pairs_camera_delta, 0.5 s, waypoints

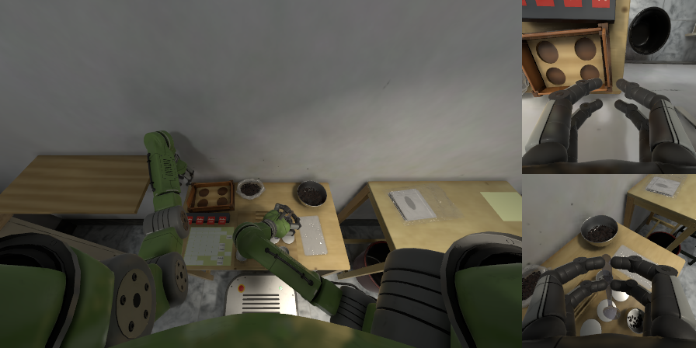R 115 164 679, 58 -6 81, 65 63 -43, 6, tips 18 -12 131, 18 10 130, -18 9 130, -18 -10 131. L -365 31 830, 0 57 82, -100 -1 0, 19, tips 18 17 146, 18 -17 146, -18 -17 147, -18 17 146. Base. Head 0 55. Camera 848, 0 -57 -82

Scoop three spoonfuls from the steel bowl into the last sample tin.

R: position x=+131 y=-83 z=+56 rotation rx=+0.4 ry=+14.1 rz=+18.1 grip=-2 thumb thumb_x=+0 thumb_y=+1 thumb_z=-1 index index_x=+0 index_y=-1 index_z=+0 middle middle_x=+0 middle_y=+0 middle_z=-1 ring ring_x=+0 ring_y=+2 ring_z=-1 | L: position x=+0 y=+0 z=+0 grip=+1 thumb thumb_x=+0 thumb_y=+0 thumb_z=+0 index index_x=+0 index_y=+0 index_z=+0 middle middle_x=+0 middle_y=+0 middle_z=+0 ring ring_x=+0 ring_y=+0 ring_z=+0
